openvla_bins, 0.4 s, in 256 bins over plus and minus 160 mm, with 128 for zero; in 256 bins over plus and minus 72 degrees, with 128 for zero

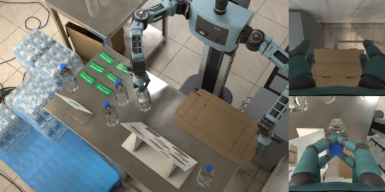R -13 -51 1785, 6 46 89, 60 -73 34, 0, tips 20 -4 129, 19 5 130, -19 6 128, -19 -10 129. L 676 277 1804, 26 58 77, -61 72 -33, 110, tips 19 63 131, 19 -63 131, -19 -63 131, -19 63 131. Base. Camera 1840, -5 -47 -88

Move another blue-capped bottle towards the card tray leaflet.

116 138 142 128 128 128 0 128 128 128 128 128 128 128 128 128 128 128 128 128 128 128 128 128 128 251 128 128 128 128 128 128 128 128 128 128 128 128 128 128 128
